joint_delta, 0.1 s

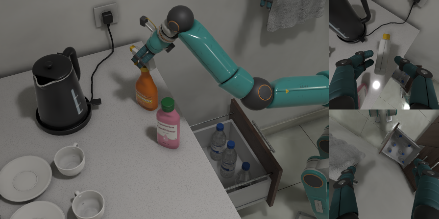R joints 156 46 -82 82 127 -103 -16, 440 -6 936, 0 0 -100, 0 100 0, 126, tips 0 -75 146, 12 74 147, -12 74 147. L joints 112 81 -33 57 -103 98 -94, 647 499 939, 55 -5 -83, -9 -100 1, 46, tips 0 32 145, 12 -31 146, -12 -32 146. Torso joints 354. Camera 3 1401 1920, 36 -56 -74, -85 -52 -2

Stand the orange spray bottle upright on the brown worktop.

R500501500501500500500500 L543490490472483523488530t500518500i500483500m500483500
